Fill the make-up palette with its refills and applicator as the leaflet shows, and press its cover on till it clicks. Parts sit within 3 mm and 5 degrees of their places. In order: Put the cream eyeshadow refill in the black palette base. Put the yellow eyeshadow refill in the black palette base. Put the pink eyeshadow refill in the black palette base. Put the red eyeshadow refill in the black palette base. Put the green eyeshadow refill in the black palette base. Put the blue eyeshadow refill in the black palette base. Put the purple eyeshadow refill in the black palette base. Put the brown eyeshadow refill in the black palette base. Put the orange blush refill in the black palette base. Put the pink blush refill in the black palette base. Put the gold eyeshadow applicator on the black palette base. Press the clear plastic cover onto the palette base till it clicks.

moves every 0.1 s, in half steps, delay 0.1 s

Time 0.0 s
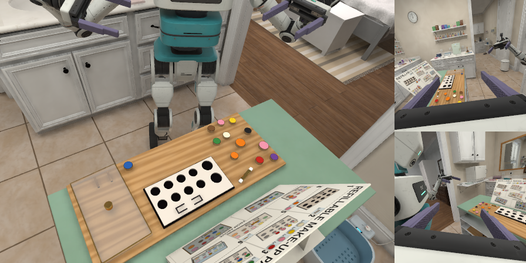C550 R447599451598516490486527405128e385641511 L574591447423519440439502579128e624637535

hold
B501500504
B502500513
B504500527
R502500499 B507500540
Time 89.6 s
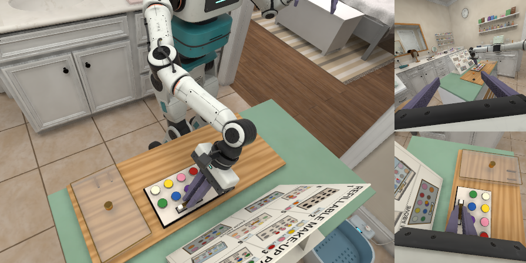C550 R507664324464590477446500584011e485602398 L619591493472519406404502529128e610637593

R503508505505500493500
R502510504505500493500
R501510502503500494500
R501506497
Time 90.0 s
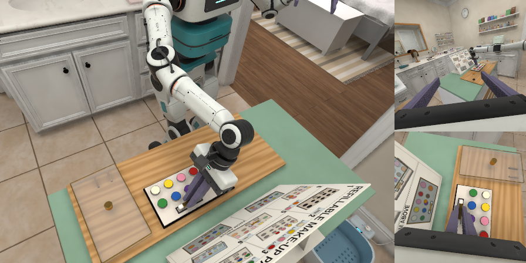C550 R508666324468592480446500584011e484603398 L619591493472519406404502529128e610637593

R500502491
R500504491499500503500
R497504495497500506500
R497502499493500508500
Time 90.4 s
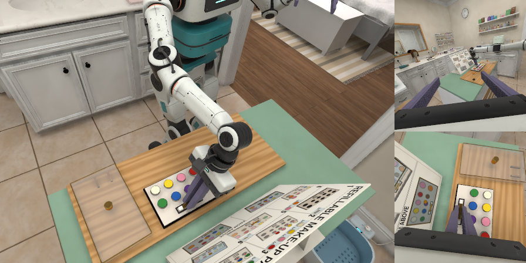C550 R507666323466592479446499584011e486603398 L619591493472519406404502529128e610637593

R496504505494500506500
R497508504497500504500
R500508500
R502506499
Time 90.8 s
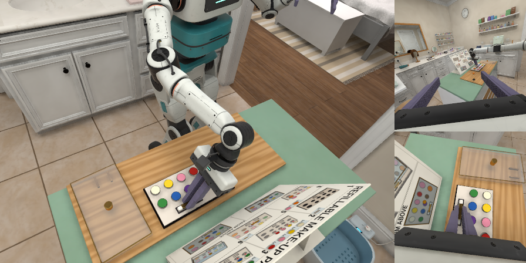C550 R507667324463590477446500584011e485604398 L619591493472519406404502529128e610637593

hold
hold
hold
R500502500500500500500
hold
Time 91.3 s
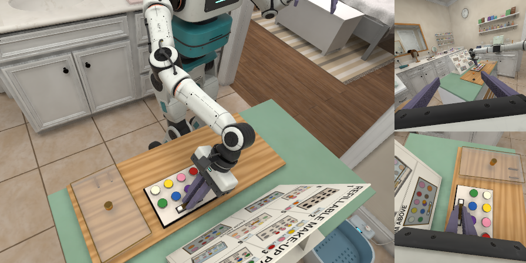C550 R507667324463590477447500585011e486604398 L619591493472519406404502529128e609637593

hold
hold
R500500500
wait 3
R500500500500500500510
R500500500500500500508
hold
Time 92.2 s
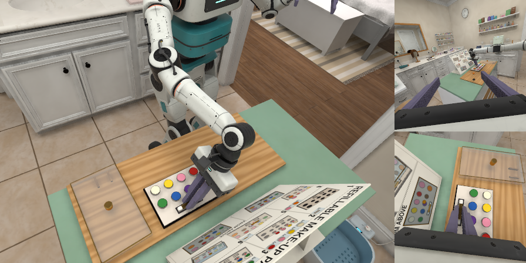C550 R507667324463590477447500585021e485604398 L619591493472519406404502529128e610637593

hold
R500496500
R497476499
R487456498500498500519
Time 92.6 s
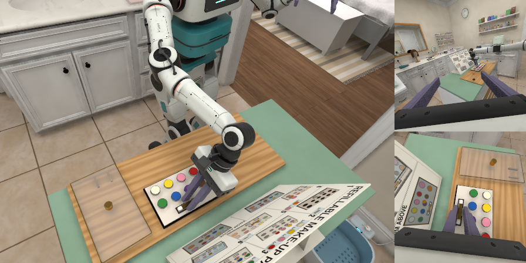C550 R507665324463590477447500585019e485603398 L619591493472519406404502529128e610637593

R460448497500494500500
R429454495500490500500
R409470492502488499500
R402488491502486499500
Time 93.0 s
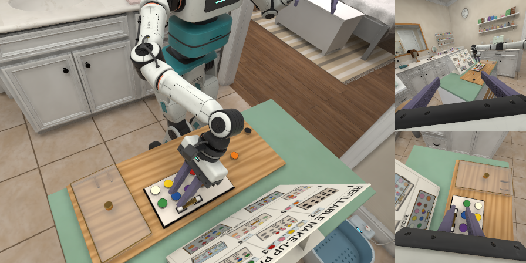C550 R491655322465590474440500580038e468600397 L619591493472519406404502529128e610637593

R399498491500486500500
R399500491500486500500
R399500491500486500500
R402500491500486500500
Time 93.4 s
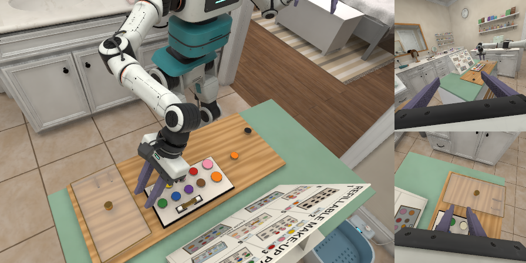C550 R471655320468590470432500574038e448600401 L619591493472519406404502529128e610637593

R408502493500486500500
R419506494502488499500
R445514495502492499500
R469518497500496500500
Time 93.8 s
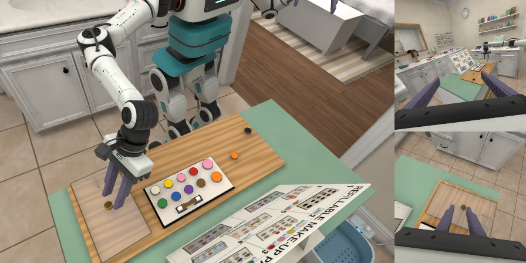C550 R455657319471590468426500567038e436598405 L619591493472519406404502529128e610637593

hold
R497502499
hold
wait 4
R497516499
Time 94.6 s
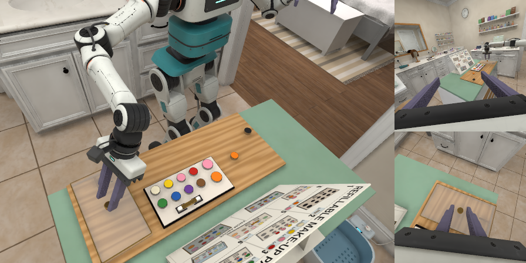C550 R453658319471590468426500567038e435598406 L619591493472519406404502529128e610637593

R494532501
R496536500
R498528501
R501516502
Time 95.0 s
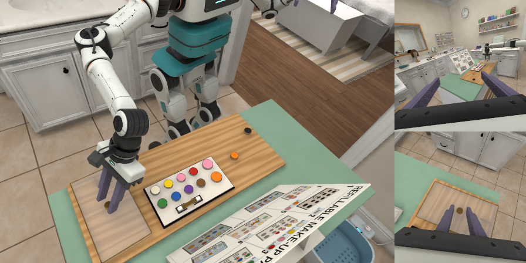C550 R452664319471590468426500567038e435599406 L619591493472519406404502529128e610637593

hold
R500500500
R500500500500500500462
hold
hold
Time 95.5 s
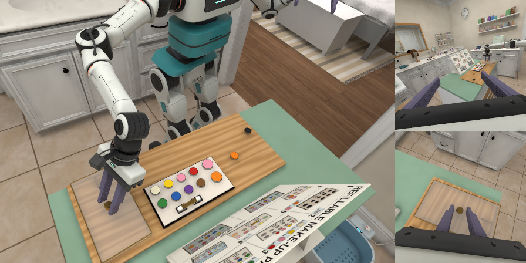C550 R452665319471590468426500567038e435600406 L619591493472519406404502529128e610637593

hold
hold
hold
R500496500
R500474500
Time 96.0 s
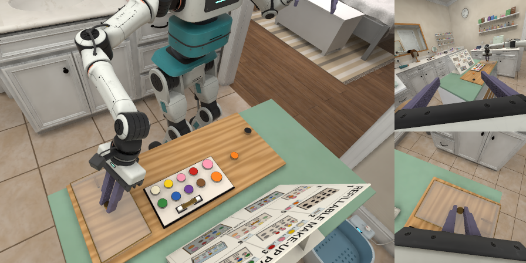C550 R452665319471590468426500567021e435600406 L619591493472519406404502529128e610637593

R504450500500496500500
R519442506500484500500
R536450512500472500500
R544468515500466500500
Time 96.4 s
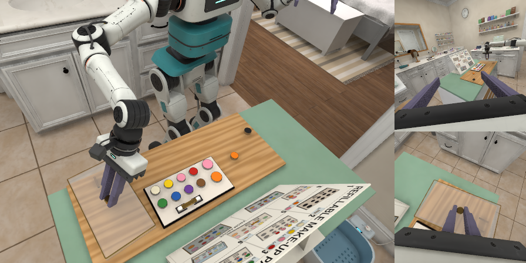C550 R456655320475590464418500558021e432597407 L619591493472519406404502529128e610637593

R547486516500464500500
R547496516500464500500
R547500516500464500500
R548500517500464500500
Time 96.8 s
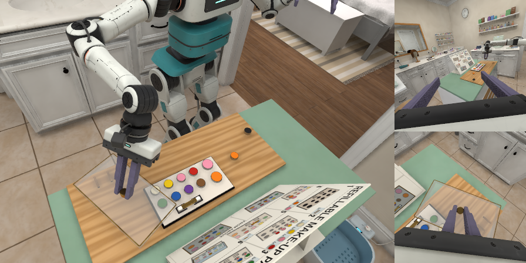C550 R468653324487590458405500530021e429595409 L619591493472519406404502529128e610637593

R547498516500464500500
R549498515502464499500
R547500516500464500500
R547500516500464500500
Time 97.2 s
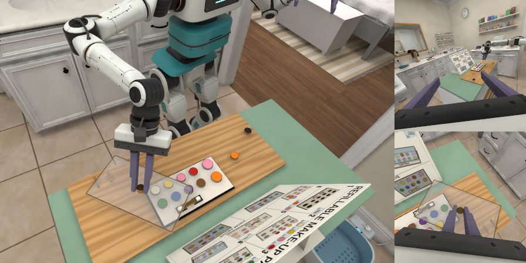C550 R478653327498590456400500503021e427595411 L619591493472519406404502529128e610637593

R547498516500464500500
R547498516500464500500
R547498516500462500500
R547498516502462499500
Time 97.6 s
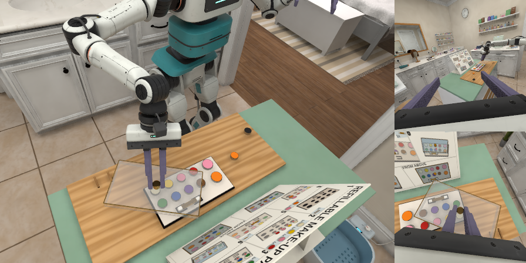C550 R489653331511590458403499474021e427595411 L619591493472519406404502529128e610637593

R549498515499464498500
R547500516499464498500
R548500517500464500500
R547500516500464500500
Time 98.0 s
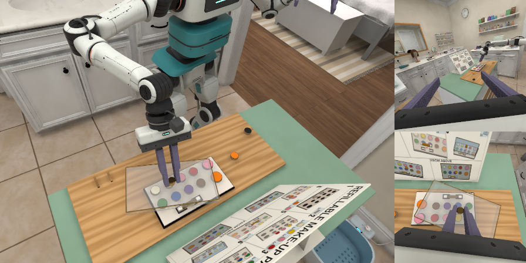C550 R499653334522590463414500449021e428596410 L619591493472519406404502529128e610637593

R549500515500464500500
R544506515500466500500
R539512513500470500500
R525522509500480500500
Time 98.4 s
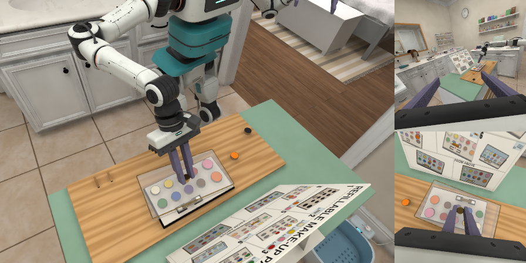C550 R508655337530590469428500431021e431597408 L619591493472519406404502529128e610637593

R512528505500490500500
R504520503
hold
R500498500
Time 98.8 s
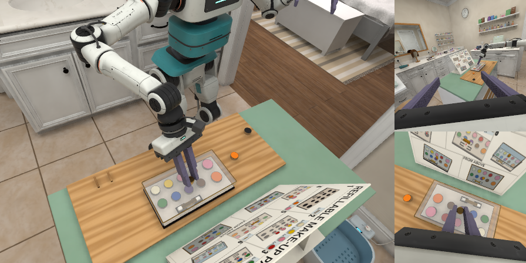C550 R509659338531590470431500428021e432598408 L619591493472519406404502529128e610637593

hold
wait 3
R503506501
R505512502
R504514503
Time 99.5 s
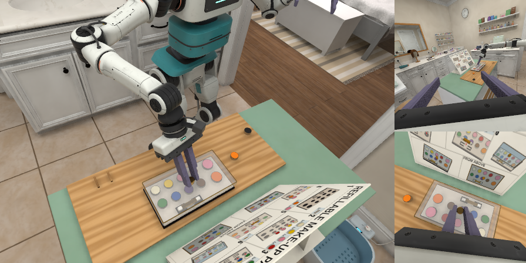C550 R510660338531590470431500428021e432599408 L619591493472519406404502529128e610637593

R501512502
R499508503
R500506500
R498504496e498496501
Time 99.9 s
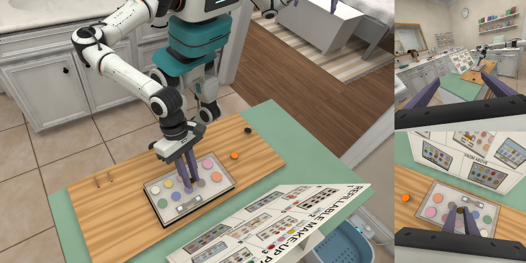C550 R510662338531590470431500428021e432599408 L619591493472519406404502529128e610637593

R497502495e500496500
R499500494e500496500
R500502496
R499502498
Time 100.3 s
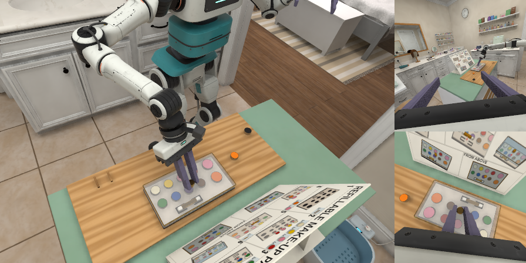C550 R510663337531590470431500428021e433599407 L619591493472519406404502529128e609637593

R500504500
R500506500
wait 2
R500510500
R500516500
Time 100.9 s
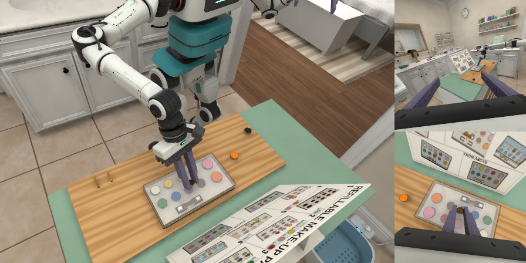C550 R510663337532590470431500428021e432599408 L619591493472519406404502529128e609637593

R500524500
R500530500
R500534500
R500536500
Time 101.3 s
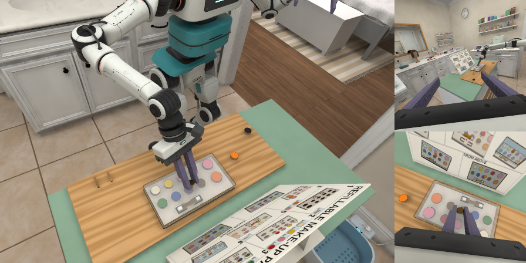C550 R510663337532589469430500428021e432599408 L619591494472518406404502529128e609637593

hold
R500534500
R500524500
R500514500
R500504500
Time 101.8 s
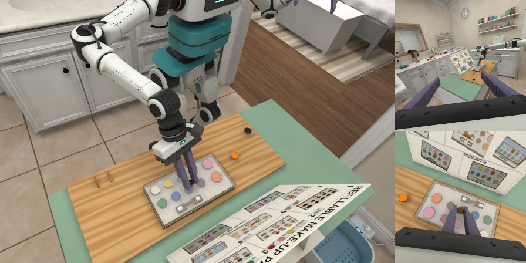C550 R510664337532590469430500428021e432599408 L619591493472519406404502529128e609637593

R500494500
R500492500
hold
hold
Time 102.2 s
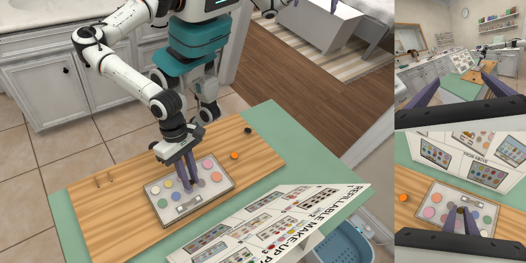C550 R510664337531590470430500428021e433599407 L619591493472519406404502529128e610637593

hold
hold
R500498500500500500500
hold
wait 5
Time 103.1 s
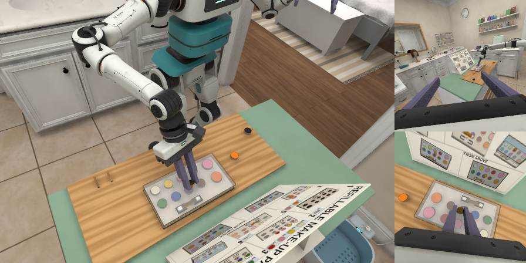C550 R510664337531590470430500428021e433599407 L619591493472519406404502529128e610637593

hold
R500500500500500500515
hold
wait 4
R499496503
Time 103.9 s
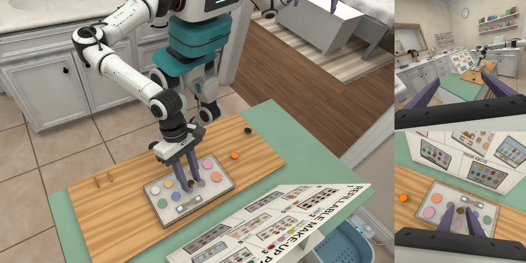C550 R510663337531590470430500428036e433599407 L619591493472519406404502529128e610637593

R501468502499500498500
R498438501499502498534
R482418505500508500500
R465412510500514500500
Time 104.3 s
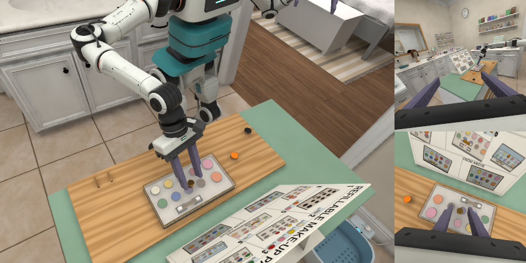C550 R509654338531590469429500429067e431596408 L619591493472519406404502529128e609637593

R443424517502524499500
R428446523503534501500
R419466523501538502500
R418478524501536502500
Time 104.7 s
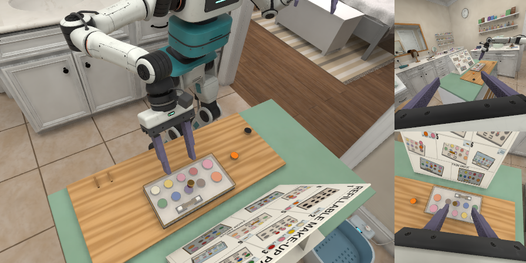C550 R496639342524590464416500445070e422591415 L619591493472519406404502529128e609637593

R422484524503534501500
R432486521503530501500
R449490514503524501500
R465492510500516500500
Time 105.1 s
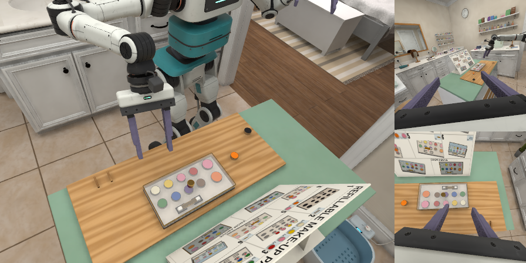C550 R479636346513591460405500469070e414586422 L619591493472519406404502529128e610637593

R482496505500508500500
hold
hold
hold
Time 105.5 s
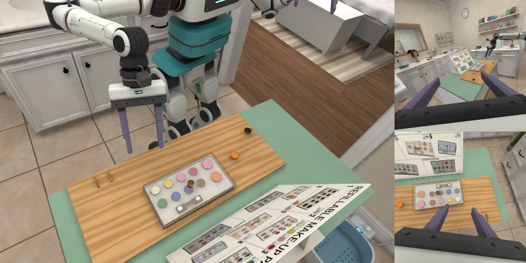C550 R476635347512591459404500472070e413586424 L619591493472519406404502529128e610637593

hold
hold
hold
hold
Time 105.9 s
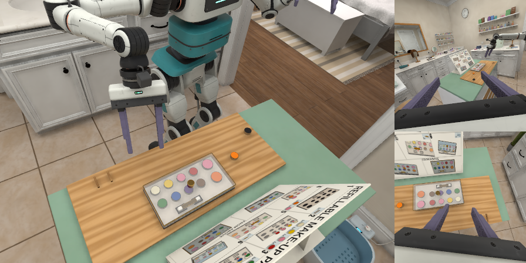C550 R476635347512591459404500472070e413586424 L619591493472519406404502529128e610637593

hold
hold
hold
hold
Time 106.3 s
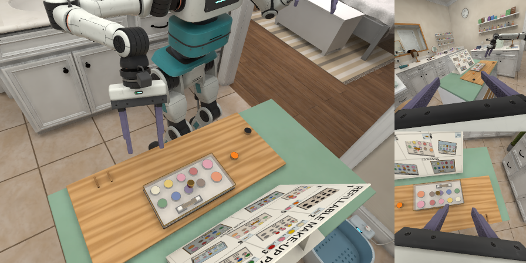C550 R476635347512591459404500472070e413586424 L619591493472519406404502529128e610637593

done
